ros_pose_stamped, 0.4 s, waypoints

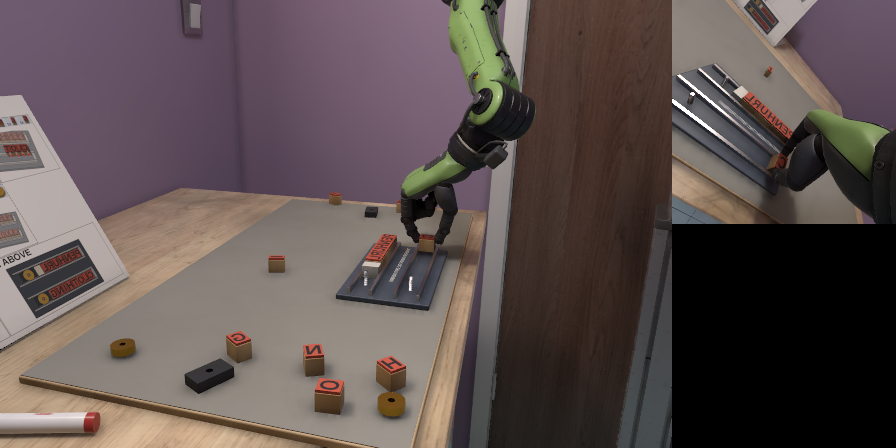R 96 -440 49, -21 -1 -98, 21 -98 -4, 9, tips 16 29 124, 15 63 126, 6 45 63, -10 43 55. Base. Camera 892 -150 320, -83 -48 -29, -50 87 0
pose: {position: {x: 0.0961, y: -0.4400, z: 0.0490}, orientation: {x: -0.989, y: -0.106, z: 0.104, w: 0.007}}
gripper: {position: 0.0091}
thumb: {thumb_x: 0.0156, thumb_y: 0.0294, thumb_z: 0.1240}
index: {index_x: 0.0152, index_y: 0.0625, index_z: 0.1255}
middle: {middle_x: 0.0064, middle_y: 0.0445, middle_z: 0.0627}
ring: {ring_x: -0.0099, ring_y: 0.0428, ring_z: 0.0555}
base: {forward: 0.0000, left: 0.0000, turn_left: 0.000}

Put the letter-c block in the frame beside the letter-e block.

pose: {position: {x: 0.0938, y: -0.4415, z: 0.0430}, orientation: {x: -0.989, y: -0.107, z: 0.104, w: 0.009}}
gripper: {position: 0.0000}
thumb: {thumb_x: 0.0180, thumb_y: 0.0488, thumb_z: 0.1180}
index: {index_x: 0.0186, index_y: 0.0437, index_z: 0.1192}
middle: {middle_x: 0.0064, middle_y: 0.0446, middle_z: 0.0627}
ring: {ring_x: -0.0099, ring_y: 0.0424, ring_z: 0.0557}
